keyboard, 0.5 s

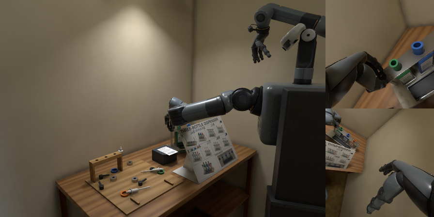R 539 12 1250, 36 92 -18, -11 23 97, 96, tips 17 -13 122, 29 106 123, 6 107 125, -18 107 121. L 58 487 1499, 0 100 -1, 33 -1 -94, 26, tips 17 -26 124, 26 -69 124, 6 -66 124, -13 -42 57. Base. Camera 653, 0 23 97, 100 1 0

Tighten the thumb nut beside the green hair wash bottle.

L> r1 q56 z6 thumb 0 2 0 middle 0 -2 0 ring 0 1 5
